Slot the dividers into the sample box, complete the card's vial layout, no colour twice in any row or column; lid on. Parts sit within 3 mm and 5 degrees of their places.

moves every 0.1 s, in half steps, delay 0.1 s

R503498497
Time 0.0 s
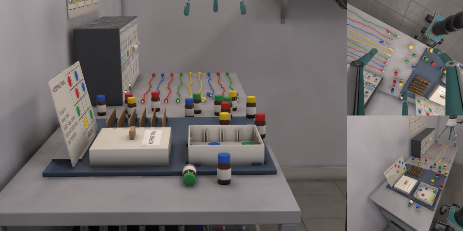C515 R528523657500600500490500400175t500404700i583548700m417548700e608440694

Rt500506500i495497500m505497500
R503500497t500512500i490494500m510494500
Rt500512500i490494500m510494500
R500500498t500511500i491495500m509495500
Rt500511500i490495500m510495500
Rt500511500i490495500m510495500
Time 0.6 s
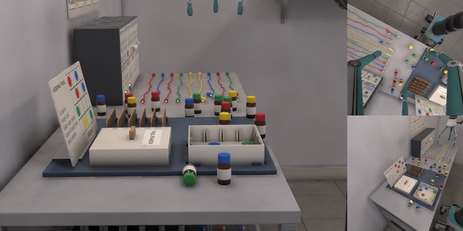C515 R528524657500600500490500400152t500418700i571541700m429541700e608440694

Rt500511500i491495500m509495500
R503498497t500511500i491494500m509494500
Rt500511500i491494500m509494500
Rt500511500i490494500m510494500
Rt500511500i490494500m510494500
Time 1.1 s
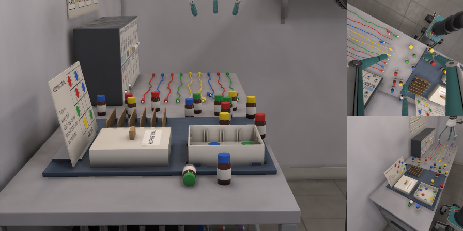C515 R528524657500600500490500400116t500437700i556532700m444532700e608440694

Rt500511500i490494500m510494500
R504496501t500511500i490494500m510494500
R505494507500500502500t500512500i490494500m510494500
R509492516497500503500t500512500i490494500m510494500
R511490525495500505500t500512500i489494500m511494500
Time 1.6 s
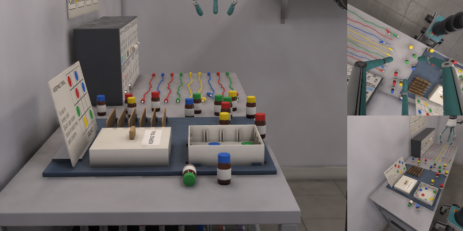C515 R528524657500600500490500400079t500455700i541523700m459523700e609440694

R515488534493500505500t500512500i489494500m511494500
R519488541492500506500t500513500i489494500m511494500e545534537
R522488548490500508500t500513500i489494500m511494500e552544543
R527492553488498509500t500513500i489494500m511494500e559554548
R529496554486496509500t500506500i490494500m510494500e562566553
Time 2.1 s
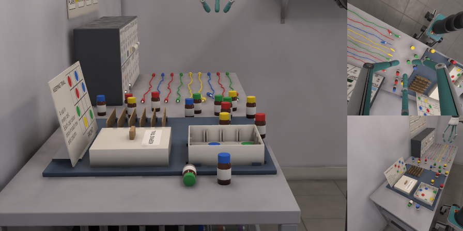C515 R530522664496600495490495401040t500476700i524514700m476514700e616445700

R531502554483494511500t500505500i495497500m505497500e561578555
R532508550481490510500t500504499i497498499m503498499e559592557
R530514546479488512500t500502500e554604558
R526522537476484513500i499499500m501499500e546618558
R521530525476480513500
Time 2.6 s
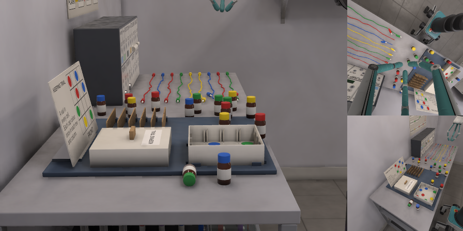C515 R535522674490598482496482402019t500485699i514508699m486508699e628460711

R514536511476474515500
R505540497476468515500
R496544481476462517500e485654540
R486544462475458519500e466654531
R477542441477452519500
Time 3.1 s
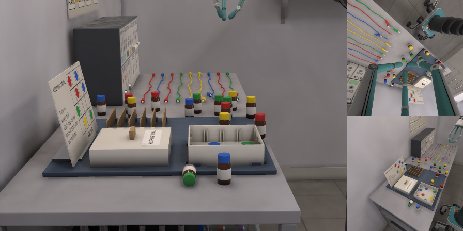C515 R537529676485592463515466407019t500485700i514508700m486508700e633486721

R466538424479446520500e421642513
R457532408482442523500e402626500
R450524396486440524500e390602489
R444520385491440522500e375586480
R436520379493440521500e360570468
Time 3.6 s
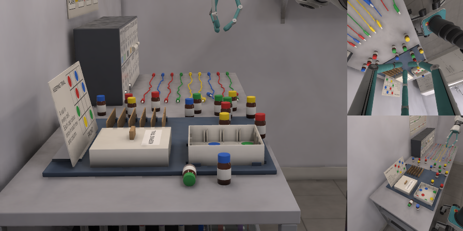C515 R531537661489583446551458425019t500485700i514508700m486508700e616514723

R426522374498442518500e352552458
R421524371502446517500e348532447
R419528371511448515500e348512438
R419530371515452514500e352494431
R422530373522454513500e357476424
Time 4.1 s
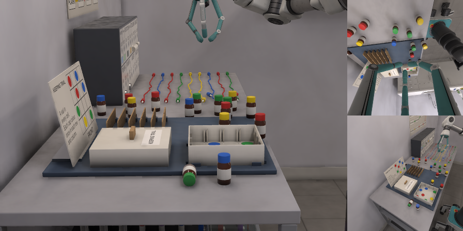C515 R517542637501582442581465452019t500485700i514508700m486508700e586525714

R425530380526458512500e368462421
R433526388532460513500e380448417
R439522398534464514500e392440416
R445518409535466516500e404434416
R450514423535470516500e418430420
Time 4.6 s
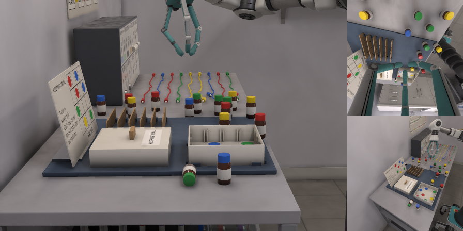C515 R503549616510591459594478474019t500485700i514508700m486508700e559517697

R456510434537472517500e432430423
R461506446536476514500e443432427
R465502457534478514500e452438432
R469500466530482513500e462444440
R473496475526486512500e472452451
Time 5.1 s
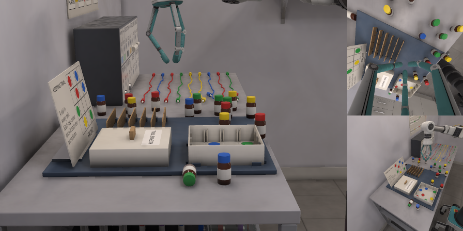C515 R494552604506598484599492489018t500485700i514508700m486508700e544504682

R478496481522488511500e479460458
R485494486517492508500e485470468
R490496491511494505500e492476480
R495496495e496484489
R499496496503498503500e499492496
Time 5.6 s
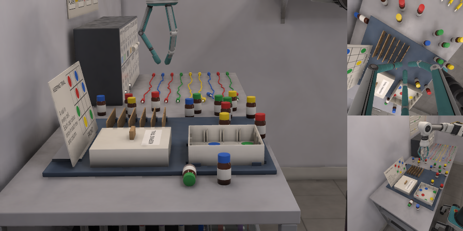C515 R489552602501600499600499496018t500485700i514508700m486508700e540496673

R501498496
hold
R502498498500500500500
R502498498
hold
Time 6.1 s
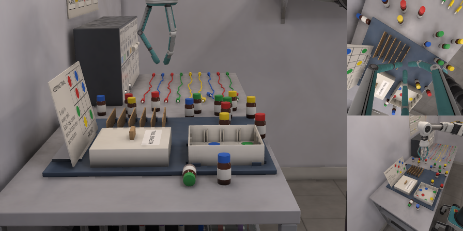C515 R488552602500600500600500497018t500485700i514508700m486508700e540494673

R503496497
hold
R503514495
R503546495
R503580497
R502600498
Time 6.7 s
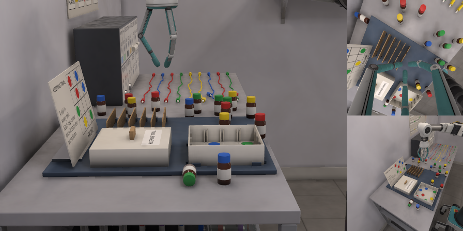C515 R488555601500600500600500497018t500485700i514508700m486508700e539495673

R502600498
R502588498
R502570498
R502550498
R502532498
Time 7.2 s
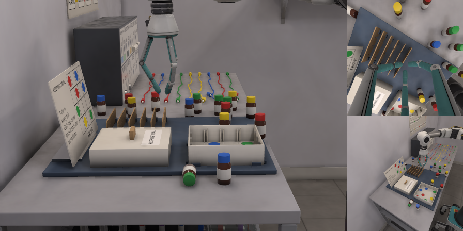C515 R488573601500600500600500497018t500485700i514508700m486508700e539505674

hold
hold
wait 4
R503496497
R503494495
hold
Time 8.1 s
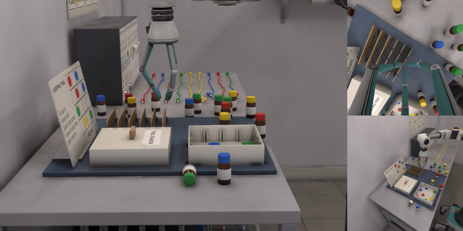C515 R488576602500600500600500497018t500485700i514508700m486508700e540507674

hold
hold
R502500498
R500512498
R500528500
R500548500
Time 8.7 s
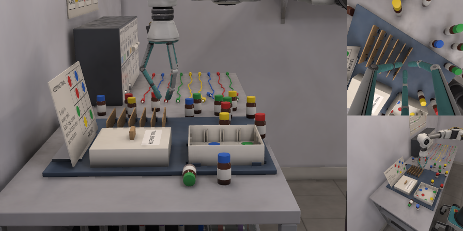C515 R489576601500600500600500497018t500485700i514508700m486508700e539507674

R500558500
R500558500
R502548498
R502530498500502500500
hold
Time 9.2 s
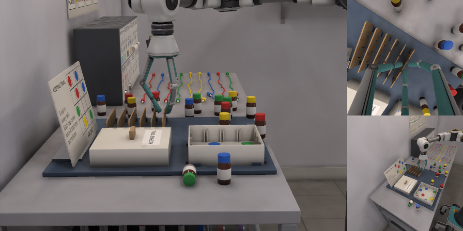C515 R488586601500600500600500497018t500485700i514508700m486508700e540512674

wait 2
R500498498
hold
Rt500504500i497499500m503499500
Rt500506500i495498500m505498500
Rt500506500i495498500m505498500
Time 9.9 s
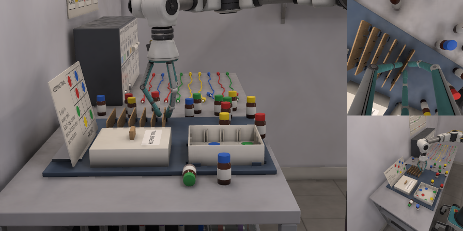C515 R488589601500600500600500496017t500485700i513507700m487507700e540513674

Rt500506500i495497500m505497500
Rt500506500i496497500m504497500
Rt500501500i495497500m505497500
Rt500500499i500499499m505496499
Rt500506498i496497498m504497498
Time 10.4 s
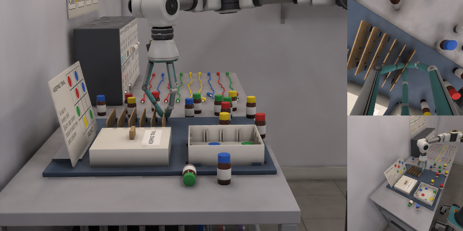C515 R488589601500600500600500496004t500492701i507505700m493505700e540513674

Rt500515495i489493495m510493495
Rt500521492i480488491m517489491
Rt500521491i479485489m520485489
hold
Rt500519492
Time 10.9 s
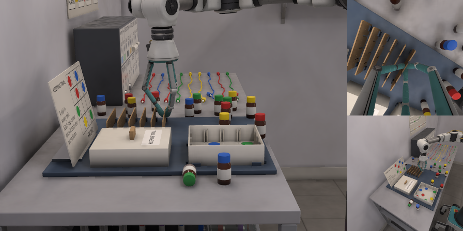C515 R488589601500600500600500496000t500494699i504505699m496505699e540513674

Rm519484489
hold
Ri481484489
hold
R502494498
R503480497
R503462495
R508442481i482484490m518484490
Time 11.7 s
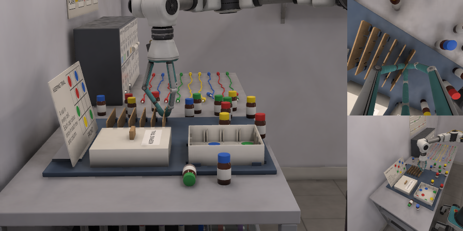C515 R488588601500600500600500496000t500494699i504504699m496504699e540513674

R516432467
R528432439
R541440413
R550456390
R555470377i483483490m518483489
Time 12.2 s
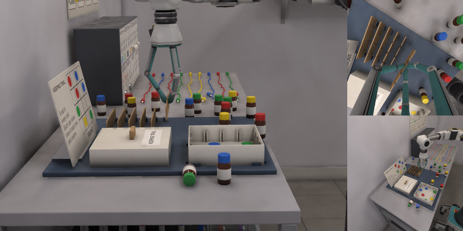C515 R492577594500600500600500496000t500494699i504504699m496504699e537507670

R559482370
R561492366
R562496364498500500500e472494407
R561498366m517483490
R558498374
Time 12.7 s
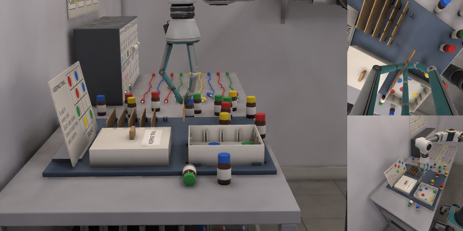C515 R502573569500600500600500496000t500494699i505504699m496504699e531505653

R553498385498500500500
R546500400
R537502418
R525510444
R516514467
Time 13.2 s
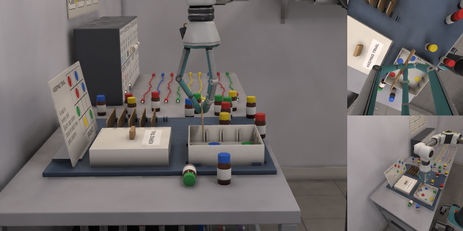C515 R512573547501600499600499496000t500494699i505504699m496504699e528505635

R508512483
Ri484483491m516483491
R503502497
hold
hold
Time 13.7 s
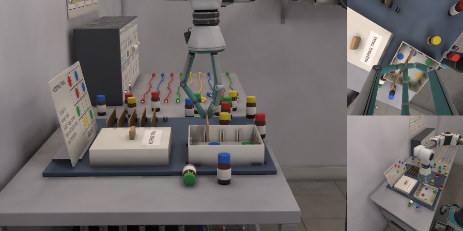C515 R514575543501600499600499496000t500493700i505503699m496503699e527506632

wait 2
R500500498502500502500
R500502498i485483491m515483491
R501508496
R501512496
R501516496
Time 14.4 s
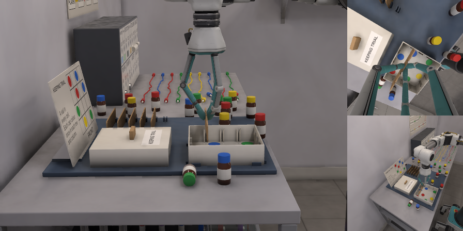C515 R514576543500600499600500496000t500493700i505503699m496503699e527506632

R500518498
R502522498
R502524498
hold
hold
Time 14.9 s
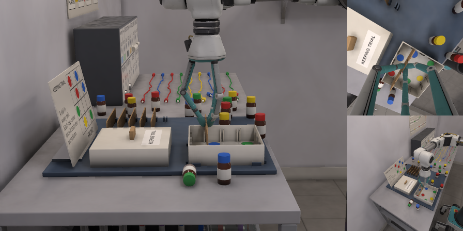C515 R514581543500600499600500496000t500493700i505503699m496503699e527508631

R500502498m514482491
hold
hold
hold
R502508498t500521491i486483491
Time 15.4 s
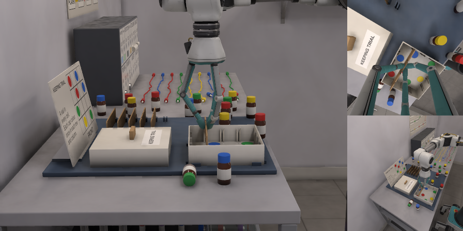C515 R514581543500600499600500496000t500493700i505503699m496503699e527509631

R502516498
R502526498
R502528498
R502528498
R502522498
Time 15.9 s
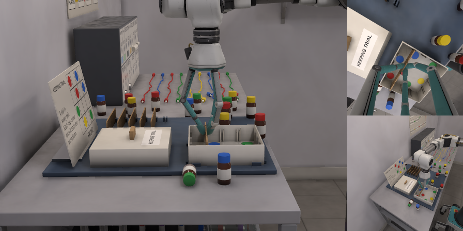C515 R514585543500600499600500496000t500492700i505502699m496502699e527511631

R500514498i487483492m513483491
hold
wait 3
Rt500511496i494491496m506491496
R502496498t500501500i500500501m500500501
Rt500499500i501500500m499500500
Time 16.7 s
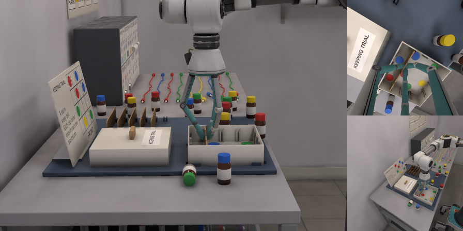C515 R514588543500600499600500496000t500492700i505502699m495503699e527512631

R502492498t500499500i501501500m499501500
R502480498t500498499i502500499m498500499
R499468504t500498499i503501499m497501499
R489460522t500492500i509504500m491504500
R475462546502500500500t500493500
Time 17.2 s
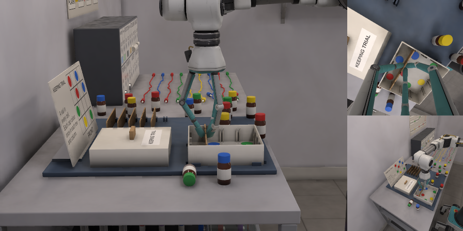C515 R514586543500600499600500496006t500489699i507504699m493504699e527511632

R458470577t500496500
R447480599
R437488613i500501500m500501500
R435494621
R433496622
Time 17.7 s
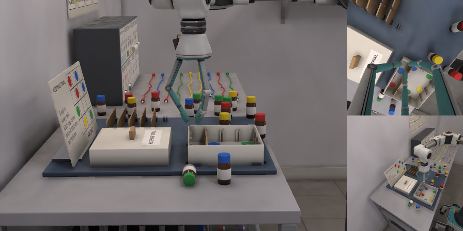C515 R505580558500600500600500496022t500482699i515508699m485508699e529508644

R433498622
R433498620
R436498619502498500500
R439498613
R443498604
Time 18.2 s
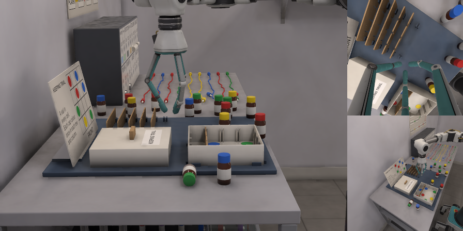C515 R492580582500600500600500496022t500482699i515509699m485509699e533508661

R451498587
R461500571
R474502551
R482504533
R492504517
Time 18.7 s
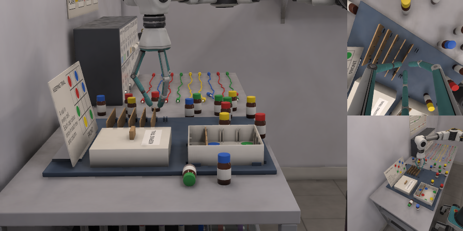C515 R482580599500600500600500497022t500482699i515509699m485509699e537508670

R496502507
hold
hold
hold
R503506497500500498500t500502500i499499500m501499500
R501516496t500505498i495497498m505497498
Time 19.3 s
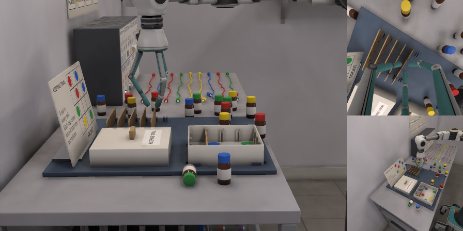C515 R481581602500600500600500497022t500482699i515509699m485509699e538508671

R501528496t500501500i499499500m501499500
R501534496t500505498i494497498m506496498
R502532498t500498501i502501501m498501501
R502526498i502501501
R502516498
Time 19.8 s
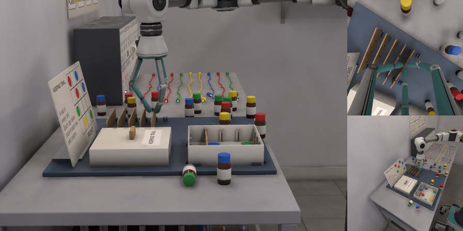C515 R481586602501600500600499497011t500487698i510506698m490506698e537511670

hold
hold
hold
hold
Rt500504500i496498500m504498500
hold
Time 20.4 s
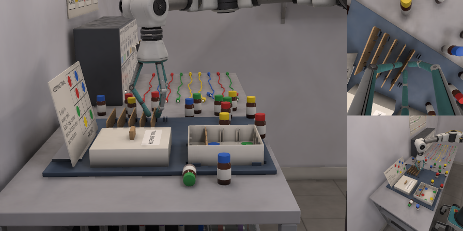C515 R481589602501600500600499497018t500484699i513508699m487508699e537512670

Rt500504500i496498500
Rt500504500i496498500m504498500
Rt500504500i496498500m503498500
Rt500504500i496498500m503498500
Rt500499500i496497500m504498500
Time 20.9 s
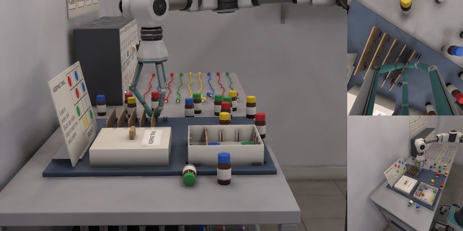C515 R481589602501600500600499497005t500491700i507505699m492505699e537512670

Rt500499500i496497500m499500500
Rt500502499i499498499m501499499
Rt500510497i491495496m509495496
Rt500516494i484490491m518490492
Rt500519493i479487489m522487490
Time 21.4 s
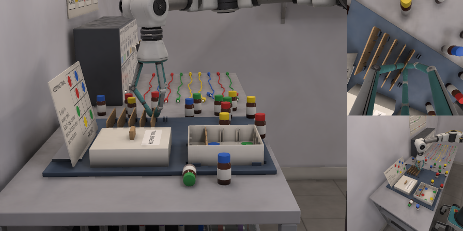C515 R481589602501600500600499497001t500492699i504504699m495504699e537512670

Rm520487490
Rt500517493
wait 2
R503478497
R506458493
R515434479
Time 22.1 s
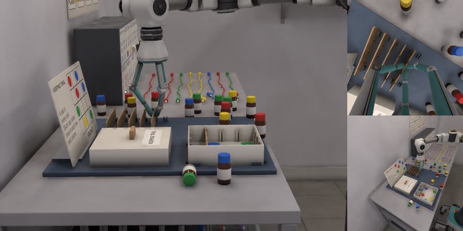C515 R481588602501600500600499497000t500493699i504503699m496503698e537512670

R530424460
R549428431
R567442407500500500500
R579460389
R587474378498500500500
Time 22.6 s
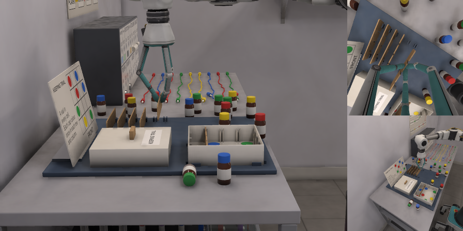C515 R487576593500600500600500497000t500493699i504504699m496503698e536506667

R593486374t500516494i480486490m520488490
R593492372
R593496372e475494420
R593498372
R590498375
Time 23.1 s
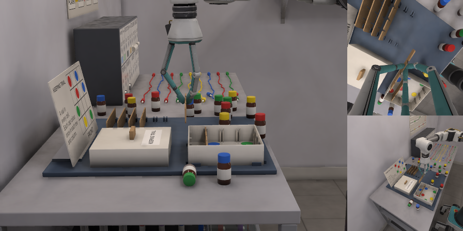C515 R504573569500600499600500497000t500493699i504503699m496504698e531505654

R586498382498500500500
R575500398
R562504416
R544510440
R529516464
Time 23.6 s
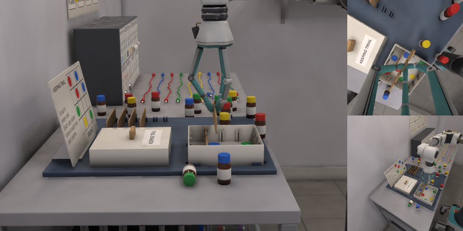C515 R520573547500600499600500497000t500493699i504503699m496504698e528504636

hold
hold
hold
hold
hold
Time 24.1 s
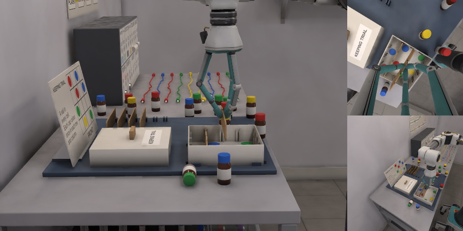C515 R523575543501600499600499497000t500493699i504503699m496504698e527505632

hold
R500502498
R500504498
R500508498
R502512498
R502516498
R502518498
